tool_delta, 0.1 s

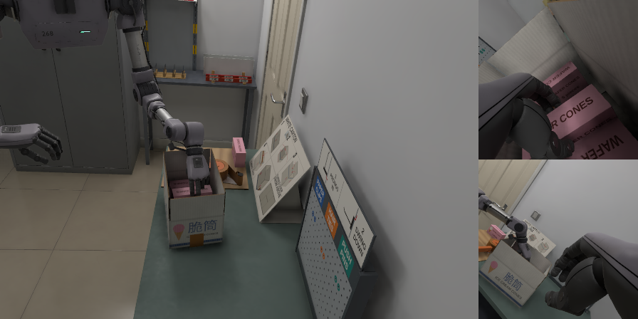R -464 571 854, 45 87 20, 80 -50 34, 22, tips 15 28 125, 22 65 125, 5 66 125, -12 66 122, -32 67 109. L -99 853 1097, 2 100 -3, -27 4 96, 42, tips 15 -17 124, 23 -75 125, 5 -75 125, -12 -42 58, -28 -40 52. Base. Camera 1803, 4 53 84, 100 -8 0

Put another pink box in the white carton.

R500500500500500500501t500501500i500500500m500500500r500500500l500500500 L500489500500500500485t501492499i500503500m500504499r500500500l500500500 B500500500
